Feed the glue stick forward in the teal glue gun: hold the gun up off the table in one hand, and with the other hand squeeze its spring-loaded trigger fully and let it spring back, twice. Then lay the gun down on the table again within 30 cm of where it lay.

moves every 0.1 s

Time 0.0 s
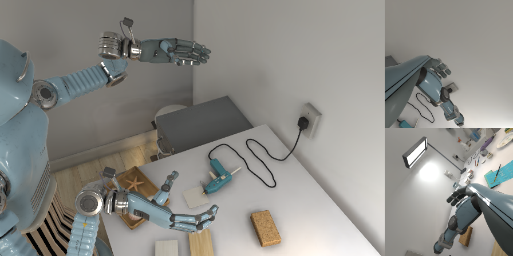C544 R503679383567501574573518434108t516523626i525655627m507655627r489656622l472656603e419728332 L503645482576508435439474425108t516477626i525345627m507345627r489344622l472344603e427690525

hold
Ri499500500m500498500
Ri497500500m499478502r500488503l500497502
Ri494500500m498444491r499453501l502470515
Ri493500500m500428472r500421478l507429508
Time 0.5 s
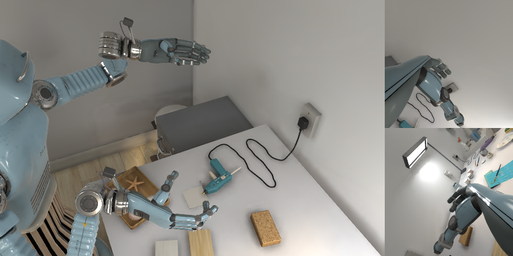C544 R503679383567501574573518434095t516523626i520655627m505614624r488624626l473637614e419728332 L503645482576508435439474425108t516477626i525345627m507345627r489344622l472344603e427690525

Rm502440455r501425450l509413473
Ri497500500r501457452l504440449
Rr501487476l502477457
Rm500498494r501498492l501497481
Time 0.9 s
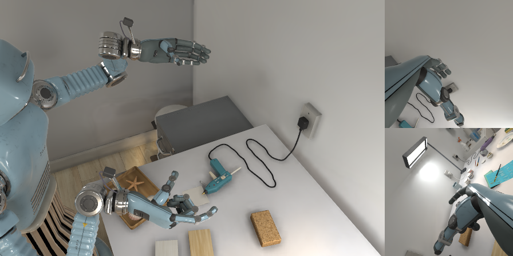C544 R503679383567500574573519434073t516523627i516655627m507569583r489564576l478561569e419728332 L503645482576508435439474425108t516477626i525345627m507345627r489344622l472344603e427690525

Rl502500497
Rl502500497
Rr500499497 Lr500502501
Rl501500497 Lr499521504l501509507
Rl501500497 Lr500568492l504547516
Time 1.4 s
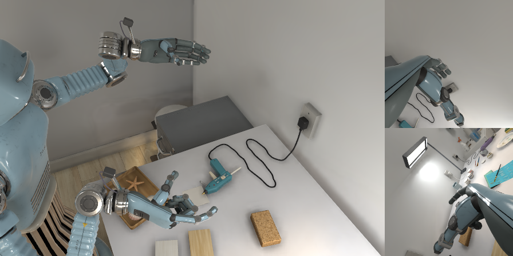C544 R503679383567500574573518434073t516523626i516655627m507569582r490563572l479561565e419728332 L503645482576508435439474425108t516477626i525345627m507345627r488350624l472346605e427690525

Li501500500r501581466l508583497
Rl501500498 Lr502563448l507579461
Lr501527463l503545448
Lr501508481l500511465
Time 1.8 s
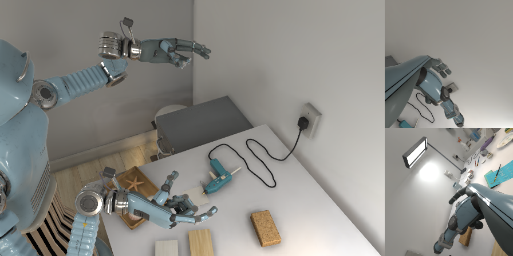C544 R503679383567500574573518434073t516523626i516655627m507569582r490563571l479560563e419728332 L503645482576508435439474425108t516478626i526345627m507345627r490434579l479438579e427690525

Lr501502494l501502489
Lr501501497l501500497
L501503499501500500500t500494501i500508500m500508500r500501497l502501495
L503515498504502502500t500489500i500512500m500512500
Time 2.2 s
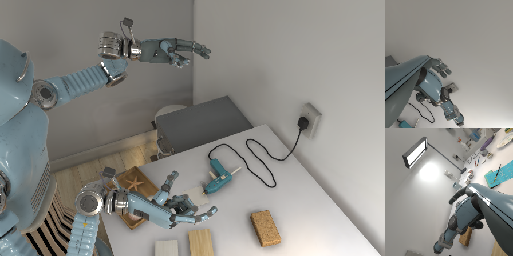C544 R503679383567500574573518434073t516523626i516655627m507569582r490563571l479560563e419728332 L503645482576508435439475425108t516476627i526347627m506347627r491437573l479439566e427690525

L506528496508503504500t500489500i500512500m500512500l501500497
L509540495511504506500t500491500i500512500m500512500
L512547493513505506500t500490501i500512500m500512500e483515505
L512550493514505506500i500512500m500512500e483514505
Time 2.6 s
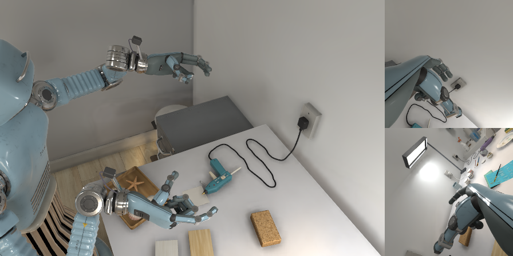C544 R503679383567501574573519434073t516523626i516655627m507569582r490563571l479560563e419728332 L507662479571524433436481426083t516463629i526364627m506363627r490437571l479439563e421696527

L512550494514505506500i500512500m500512500e485512503
L512550493513505506500t500495498i500510500m500511500e487512502
L512550493513505506500t500496499i500505500m500505500
L511550493513506506500t500489500i500503500m500503500
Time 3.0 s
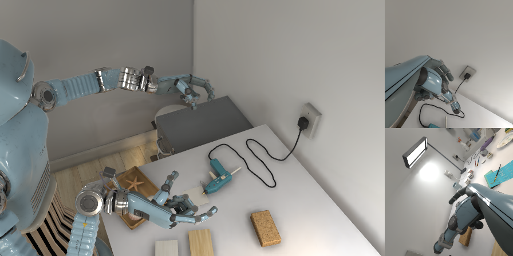C544 R503679383567501574573518434073t516523626i516655627m507569582r490563571l479560563e419728332 L512685476562544435431491428063t516456628i526377627m506377627r490437571l479439563e416702527

L511550493513506506500t500488500
L511550493513506506500t500498500i500503500m500503500l501500499e497508497
L512550493513505506500t500501500i500501500m500501500e500507496
L511550493513505505500t500497500i500502500m500502500e501509494
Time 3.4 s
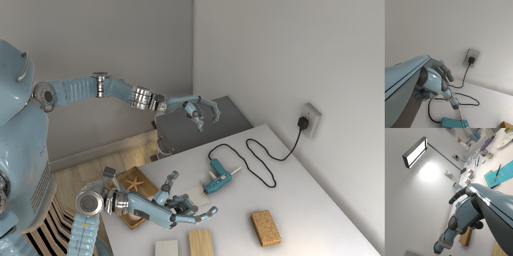C544 R503679383567501574573518434073t516523626i516655627m507569582r490563571l479560563e419728332 L516708473552561440426498433054t516449628i526379627m506379627r490437571l479439563e414706526

L511551493513506505500t500499500i500499500m500499500l501500500e502510493
L510551493513506505500t500498500i500501500m500501500e504511492
L510548494513506505500t500498500i500499500m500499500e506510491
L508540495511505505500t500497500e506508491
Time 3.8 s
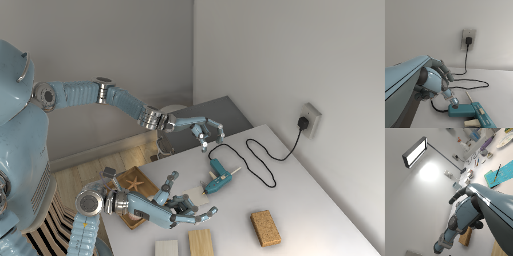C544 R503679383567501574573519434073t516523626i516655627m507569582r490563571l479560563e419728332 L520729471543574448420504440051t516447628i526379627m506379627r490437571l479439563e416711523

R499499500 L505528496508503503500e505506493
L502514498504501501500e503503496
Le501501498
L500499500500500500500
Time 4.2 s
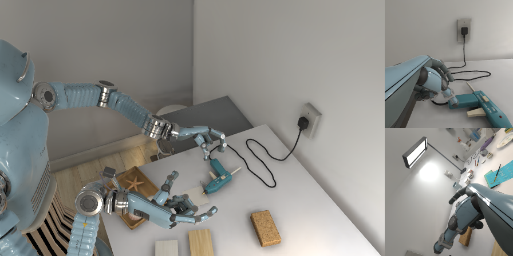C544 R503679383567501574573518434073t516523626i516655627m507569582r490563571l479560563e419728332 L522739470538580454418507444049t516444628i526378627m506378627r490437571l479439563e417712521

hold
L501502500
L503509497
L503516495
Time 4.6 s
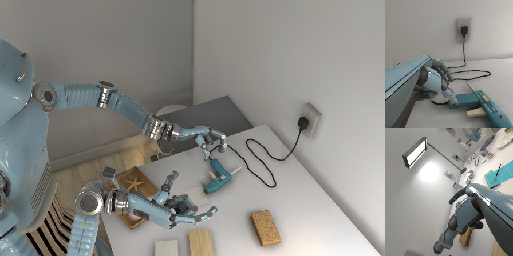C544 R503679383567501574573518434073t516523626i516655627m507569582r490563571l479560563e419728332 L522741470538581454418507444049t516444628i526378627m506378627r490437571l479439563e417713520

L502521496
L501521498t500496499i500504500m500504500
L500517499
L500512500t500499500i500501500m500501500
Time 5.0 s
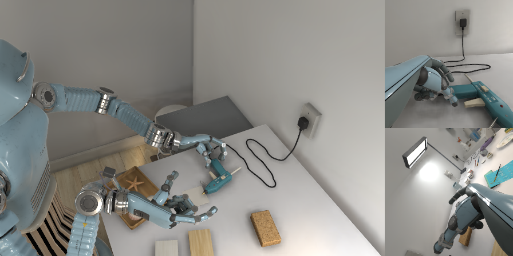C544 R503679383567501574573519434073t516523626i516655627m507569582r490563571l479560563e419728332 L523749468538580454418507444043t516440627i526381627m506381627r490437571l479439563e416718517

Lt500496500i500503500m500503500r500500498l501500498
Lt499500500i500501500m500501500r500499500l501500500
Lt500498500i500502500m500502500
Lt500492501i500512500m501512500
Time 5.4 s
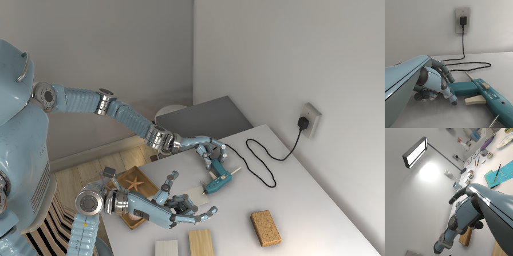C544 R503679383567501574573518434073t516523626i516655627m507569582r490563571l479560563e419728332 L523751468538580454418507444040t516439627i526383627m506383627r491437570l479439562e415719516

L500500500t500489499r500500501
Lt500490499i500511500m500507500
Lt500492499i499501499m499501499l501500499
Lt501487498i499504499m499504498r500500497l501500497
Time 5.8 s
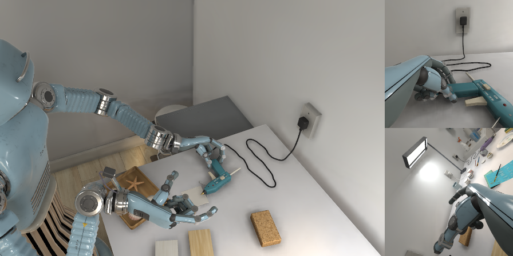C544 R503679383567501574573518434073t516523626i516655627m507569582r490563571l479560563e419728332 L523751468538580454418507444027t516433628i526390628m507389628r491437572l479439563e415719516

Lt502482497i498508498m499509497r500501496l501500496
Lt502483496i498510498m500511497
Lr500500496l501500496
Lr500500496
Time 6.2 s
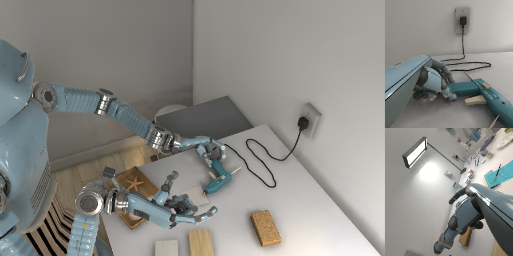C544 R503679383567501574573519434073t516523626i516655627m507569582r490563571l479560563e419728332 L523751468538580454418507444025t516430628i525389627m507388627r491438567l480439559e415719516

Li499510498r499500496l501500497
Rt500502500i500497500 Lr499500496l500500497
R500502505502498500500t500508502i500488500 L500493500
R501506512505495500500t500510502i500488500 L500485500r500500496l500500497
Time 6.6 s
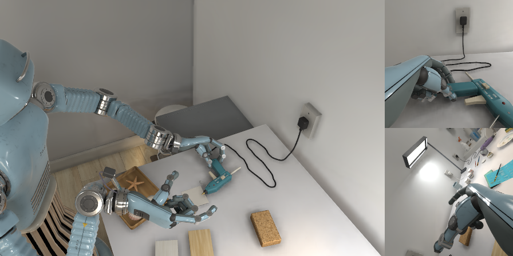C544 R503679384566500575574519435068t516525627i516651627m507569582r490563571l479560563e419729333 L523750469538581454418507444025t516430628i525389627m507388627r491438563l479439555e416718516

R502512519508492500500t500510500i500488500 L499474499498501500500e505486509
R502515525510490499500t500512499i500488500 L498466499495502501500r500499498l500499497e505481513
R502518528511489499500t500510499i500495500 L498463499490504501500e501480514
R502519528511488499500i500495500 L496467497486505501500r499498499e495482515
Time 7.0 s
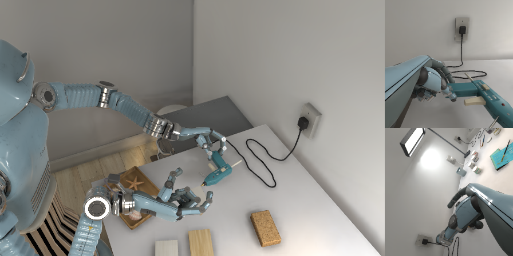C544 R504685394555488583582527449047t516539629i516636627m507569582r490563571l479560563e414734337 L523737468536577447416502446025t516430628i525389627m507388627r491438560l478438552e417712521

R501519528511488499500 L493470494484505500500e493484515
R501520529511489499500t500505499i500497500 L491471492484506501500
R501520529511489499500t500500499 L490469490484506501500r499498499
R501519530511488499500t500502500i500495500m500499499r500500499l501500499e489506507 L489467488483506501500
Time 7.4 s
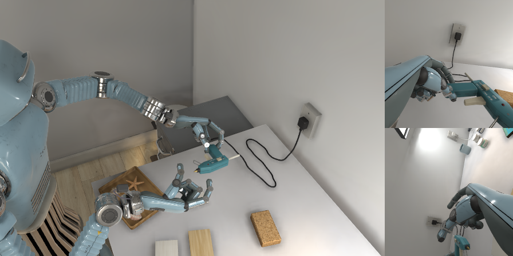C544 R504693407540473588590532469042t516543628i516633627m507570582r490563571l479560563e407740341 L519724463530563428412489454025t516430628i525389627m507388627r490437559l478438551e414705527

R502519530511489500500i500499500m500499500r500500501l501500500e493504507 L487467486483506501500
R502518531511489500500i500501500e496504509 L486467485484506500500
R502517532511489499500e499504510 L485467484484506501500
R502515532511489499500 L485465482484506501500
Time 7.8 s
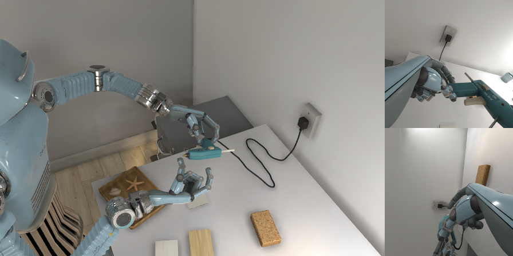C544 R504700421525458587593535491040t516545628i516633627m507569582r490563572l479560563e405742345 L513709456522543412409478466025t516430628i525389627m507388627r490436558l478438551e411700530

R502511529510490500500 L487468484486505500500
R501507525508492500500 L490474487489505500500
R501504516505495500500 L493484492493503500500
L497493497497501500500
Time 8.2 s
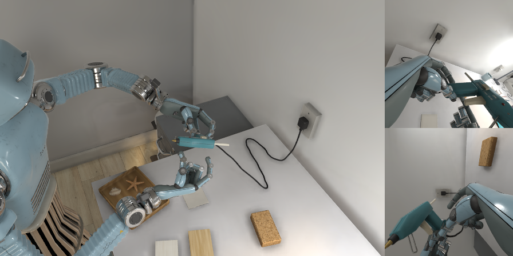C544 R504703431515447584594534505040t516545628i516633627m507569582r490563572l479560563e407742349 L508697450516529406407473476025t516430628i525389627m507388627r490436558l478438551e411698531

hold
hold
hold
R500492505501500500500
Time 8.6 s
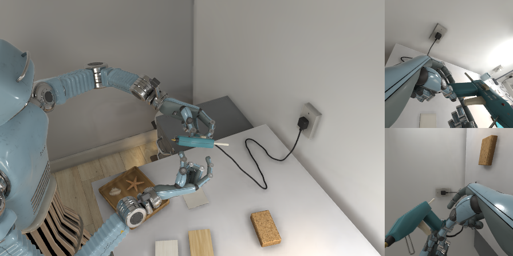C544 R505703432514447583594535506040t516545628i516633627m507569582r490563572l479560563e407742349 L508697450516528405407472477025t516430628i525389627m507388627r490436558l478438551e411698531

R500485511503501501500
R501481515503501501500 L500500500499500500500
R502482515502501500500
R502485511502501500500
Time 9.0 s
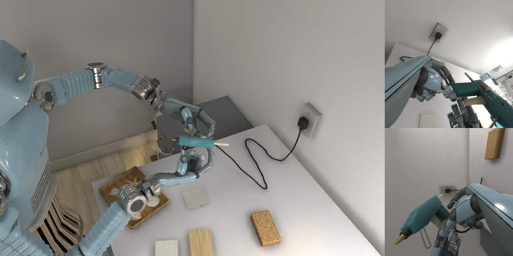C544 R505696437515444581593535507040t516545628i516633627m507569582r490563572l479560563e410742358 L508697450516527405407472477025t516430628i525389627m507388627r490436558l478438551e411698531

R501490508
R500494504 L499499500
hold
hold
Rt500505500i500495500
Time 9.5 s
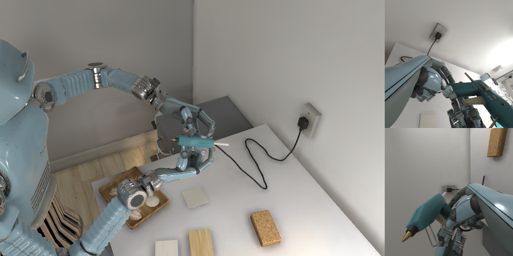C544 R506693439516443581593535506040t517545628i516633627m507569582r490563572l479560563e411742361 L508697450516527405407472477025t516430628i525389627m507388627r490436558l478438551e411698531

R500500500
Rt500505500i500495500
Rt499500500i500499500
R500499500t499500500i500498500m500499497r500500497l501500497
Rt499500500m500499496r500500496l501500496
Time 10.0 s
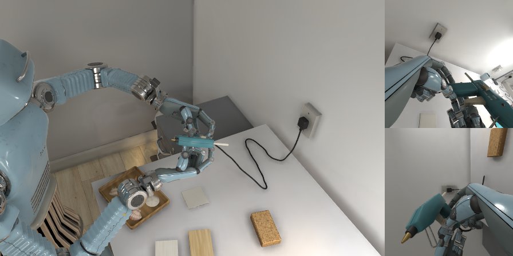C544 R506693439516443581593535506033t517549628i516629627m507569581r490563571l479560563e411742361 L508697450515527405407472477025t516430628i525389627m507388627r490436558l478438551e411698531

Rt500503500i500496500
Rm501499496r500500497l501500497
Rm501499496r500501497l501500497
Rt499503500i500496500
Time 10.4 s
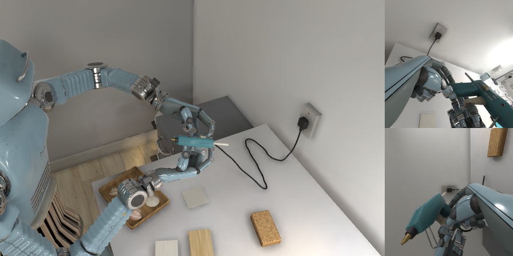C544 R506693439516443581593535506031t517551628i516627627m507569579r491563566l479561558e411742361 L508697450515527405407472477025t516430628i525389627m507388627r490436558l478438551e411698531

Rt499505500i500492500m500499496r499501497l501501497
Rt499506500r499500496l501500497
Rt499506500i501490500m500499496l500500497
Rt500511500i502484500r500501497l500501497
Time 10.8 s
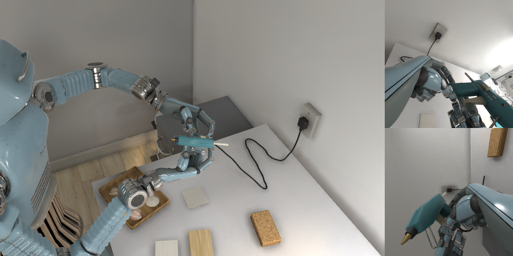C544 R506693439516443581593535506028t517553628i516626627m507569578r490562562l479561554e411742361 L508697450515527405407472477025t516430628i525389627m507388627r490436558l478438551e411698531

R500500500t500514500i502479499m501499496
R502501500r500501498l500501497
R503500500t500515499i502478498m501499496r499501498
R503500500r499501498
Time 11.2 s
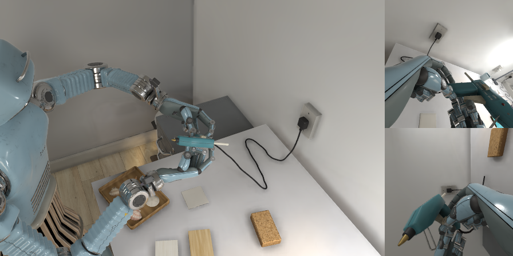C544 R507693439516443581593535506022t517557628i517621628m507569578r491563560l478563552e411742362 L508697450516527405407472477025t516431628i525389627m507388627r490436558l478438551e411698531

R503501499t499514498r499501498
R503501499m500499496
R503501499
R503501499t499516498i501480497m500499496
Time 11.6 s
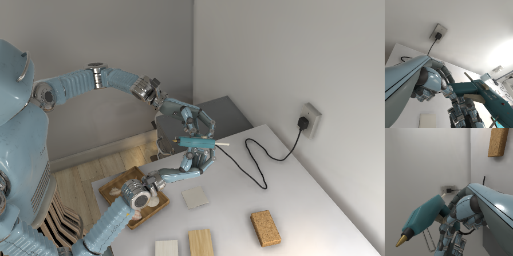C544 R508694440516443581593535506019t517558628i517618628m506570576r490564558l478563551e412742362 L508697450516527405407472476025t516430628i525389627m507388627r490436558l478438551e411699531

hold
R501500499t500517498i502480497m501499496
hold
hold
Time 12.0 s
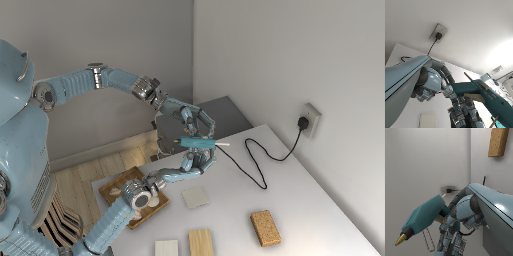C544 R509694440516443581593535506018t517560628i516617628m507570576r490564558l478563551e413742362 L508697450516527405407472476025t516430628i525389627m507388627r490436558l478438551e411699531

R498499499t500508500i501490499m500499498e502499495
R496499499t500499500i499500500m500499500e501499495
R496498499t500497500i500502500e499500497
R496499499t499497500i500501500e498501499
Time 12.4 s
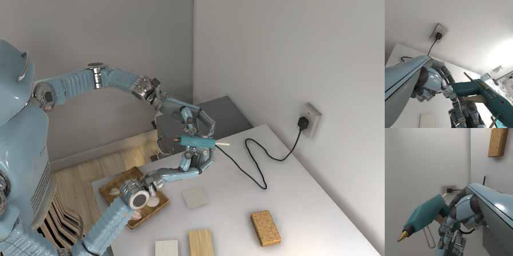C544 R507693439516443580593535506026t517554628i515624628m506570577r490564558l478563551e412742360 L508697450516527405407472476025t516430628i525389627m507388627r490436558l478438551e411699531

R496499499t499492500i501508500m500500501r500500502l501499503e498501499
R497499499t499488500i501510500m500500502r500500505e498501500
R497499500t498488499i501510499m501500502r501497507l502499507
R497499500t499496499i501504499m501500502r500499508l501500505
